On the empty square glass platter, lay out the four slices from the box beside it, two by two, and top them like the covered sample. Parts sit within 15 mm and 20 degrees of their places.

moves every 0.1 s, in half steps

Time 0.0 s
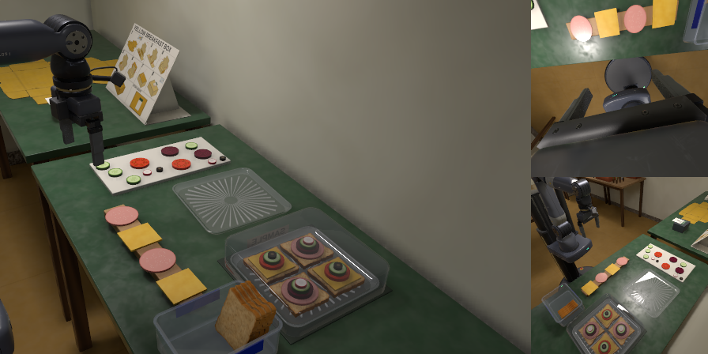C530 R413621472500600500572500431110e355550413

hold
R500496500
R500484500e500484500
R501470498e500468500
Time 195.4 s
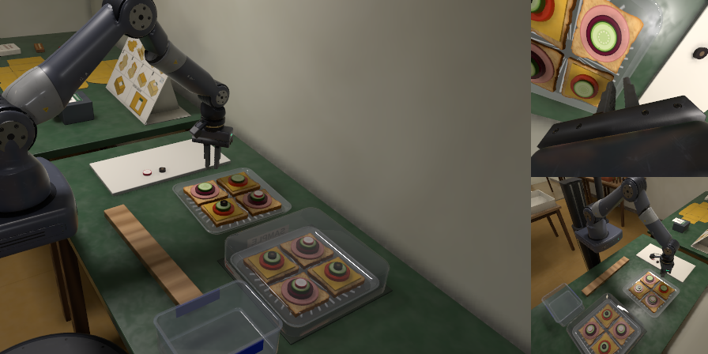C530 R473682572499600500402499521019e429565530

R590498480
R569506484
R543518489
R522526494500500500511
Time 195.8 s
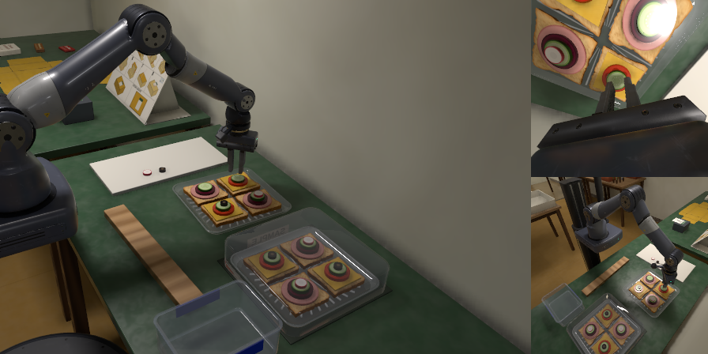C530 R488684569499600500402499521020e436573527

R507520498
hold
hold
hold
hold
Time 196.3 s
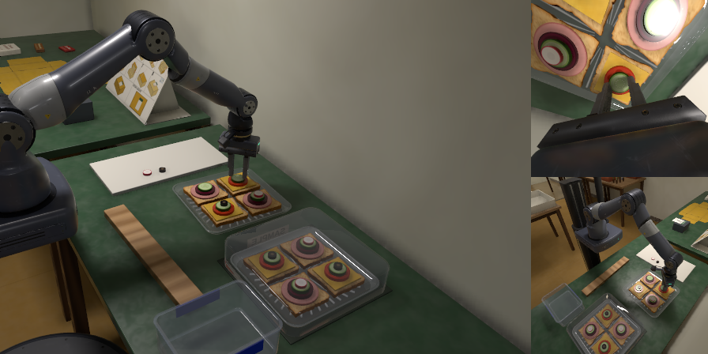C530 R489687568499600500402499521031e438575528

hold
hold
R498498499
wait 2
R489482502
R475470504
R443474510
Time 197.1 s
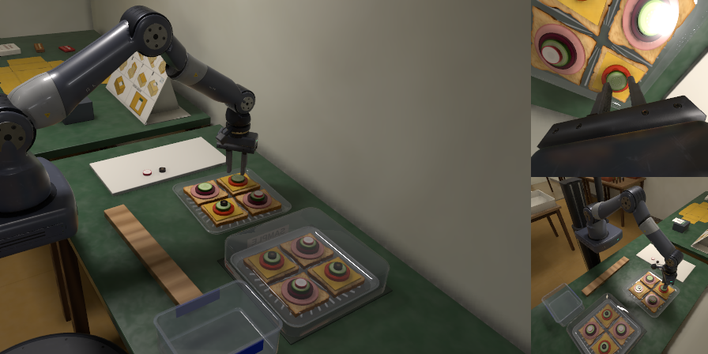C530 R487684569499600500402499521031e436572528

R412488517
R396496520
R393502520
R396506520500500500500
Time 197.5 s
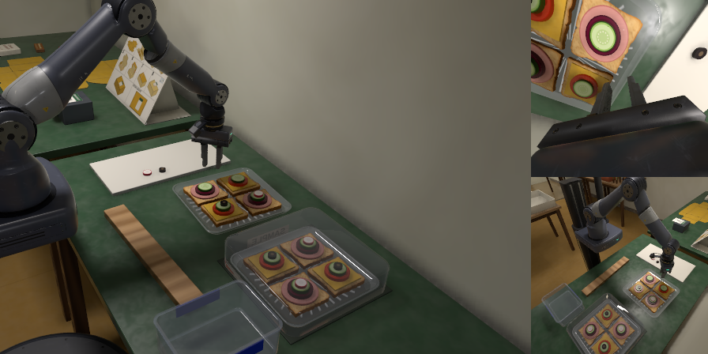C530 R466683574500600500402500521031e426563532

R395506521
R396506520
R394506519
R402504517
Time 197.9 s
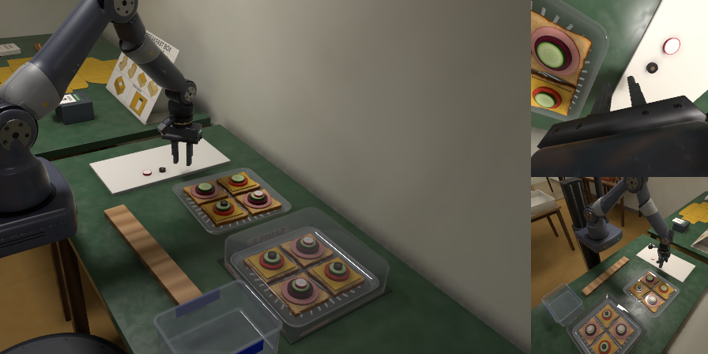C530 R444684578500600500402500521031e415558537

R416504515
R440502510
R462502504
R483500500
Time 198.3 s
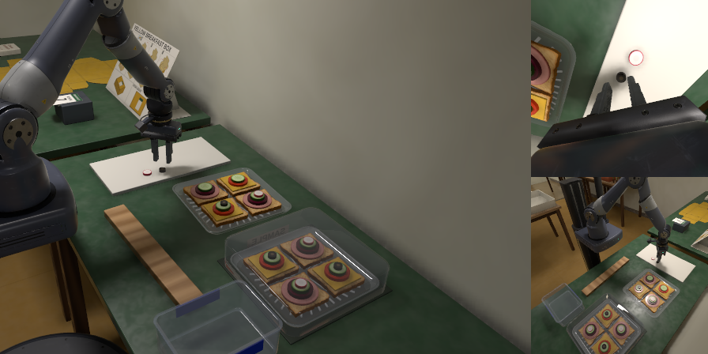C530 R430685581500600500402500521031e407556540

hold
hold
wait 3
R501500498
hold
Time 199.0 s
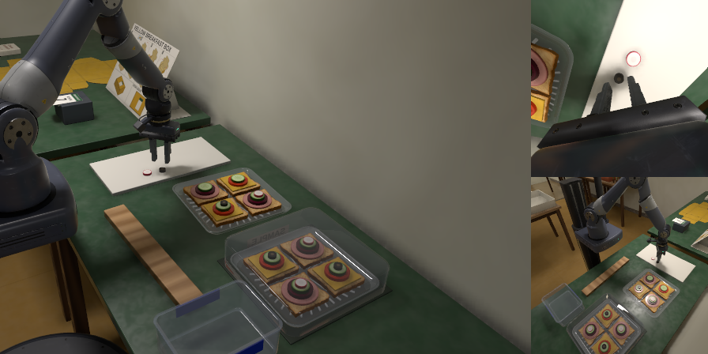C530 R429685581500600500402500521031e407556540

hold
hold
R500514497
R500532497
R501538498
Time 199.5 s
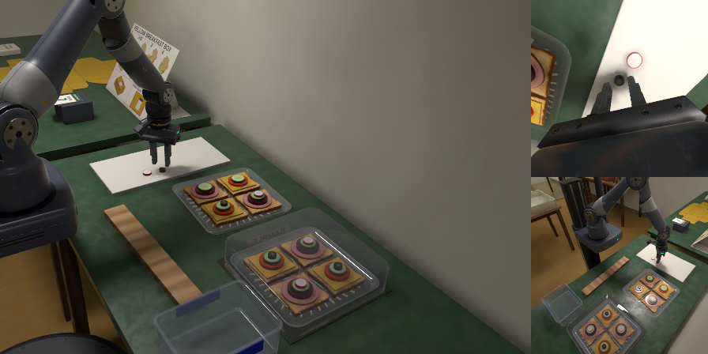C530 R430689581500600500402500521031e408559542

R501532498
R501518498
hold
R500498497
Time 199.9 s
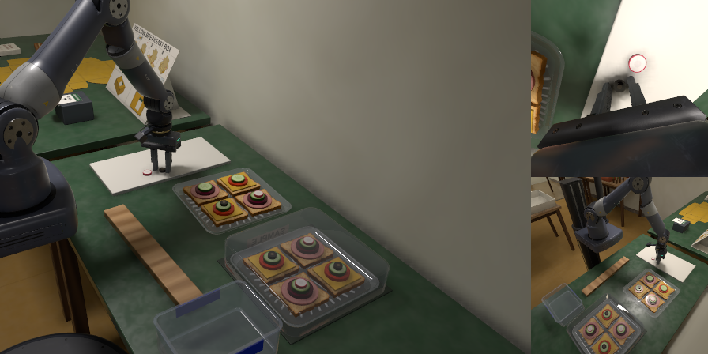C530 R430694581500600500402500521031e410562544

R500498497500500500488
hold
hold
hold
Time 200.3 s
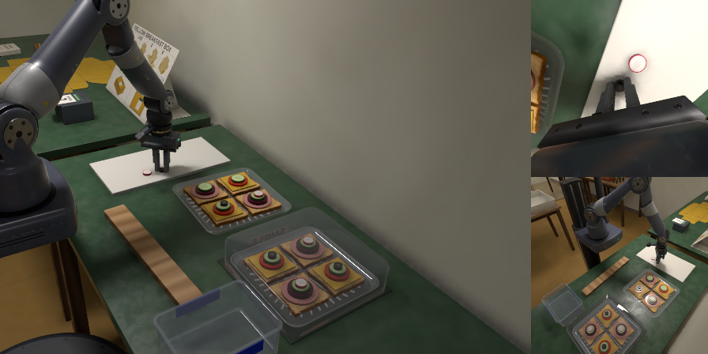C530 R430694581500600500402500521019e410562544

R500496497
R500482497
R500468497
R500466497
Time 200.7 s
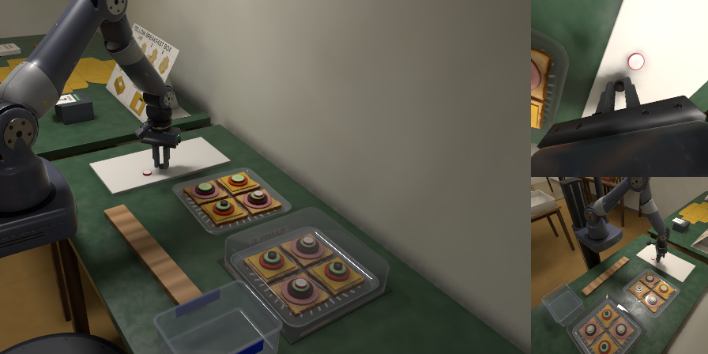C530 R430690581500600500402500521019e409560542

R498472499
R498482499
hold
hold
hold
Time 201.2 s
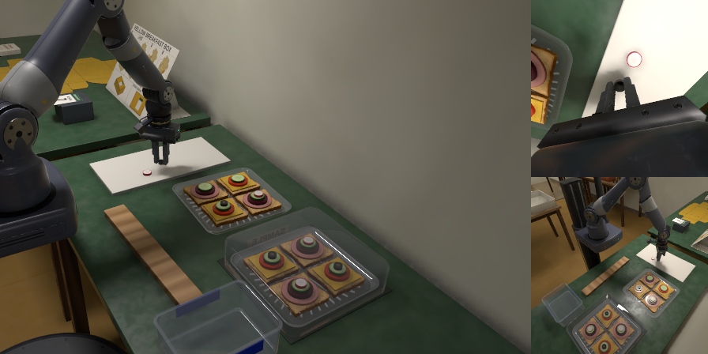C530 R430687581500600500402500521019e408557541

R522496494
R547494487
R576490482
R598488478
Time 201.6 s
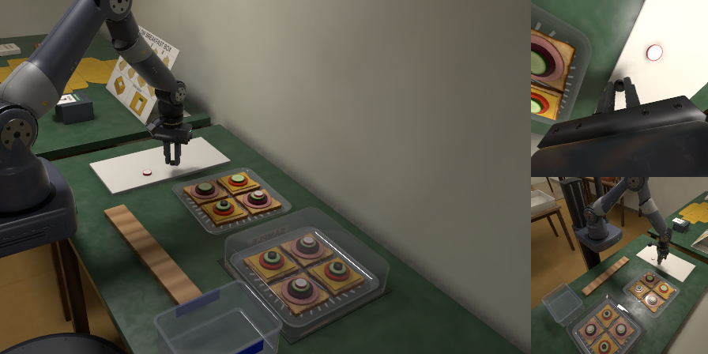C530 R442685579500600500402500521019e412558538

R611488475
R609490474
R612488473
R608488475
